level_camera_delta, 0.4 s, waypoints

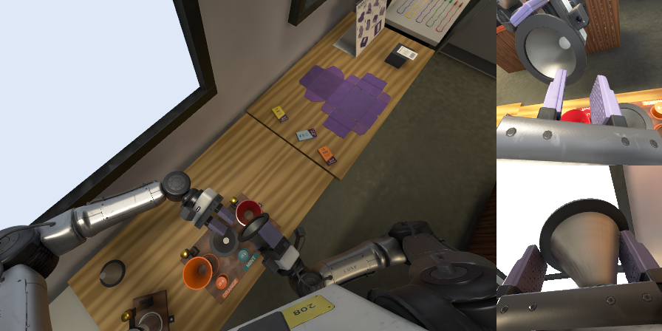R 30 548 20, -68 -18 71, -30 95 -5, 90. L -61 561 42, 80 22 -56, -59 49 -65, 32. Base. Head -20 69. Camera 963, 0 93 36, 100 0 0

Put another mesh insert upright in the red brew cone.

R499500500500500500497 L503501497500500500497 B500500500 E501500
